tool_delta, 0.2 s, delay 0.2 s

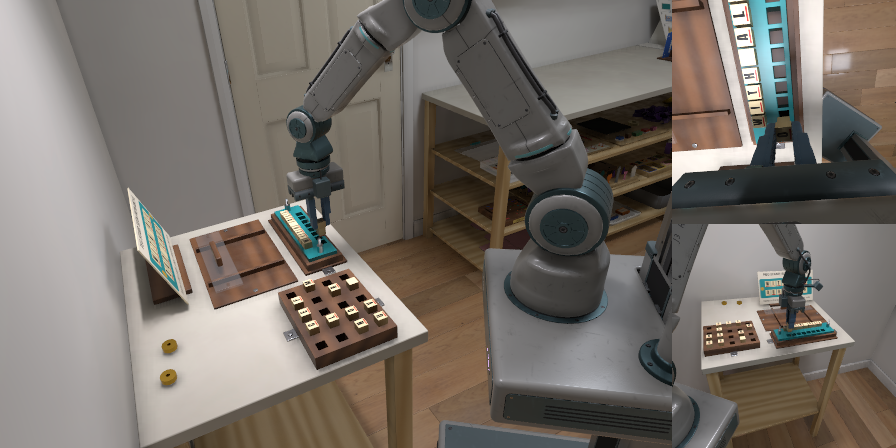R -79 527 909, -1 100 -1, 91 1 41, 18. Base. Camera 615, -4 51 86, 100 8 0

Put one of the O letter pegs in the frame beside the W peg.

R500501528500500500482 B500500500
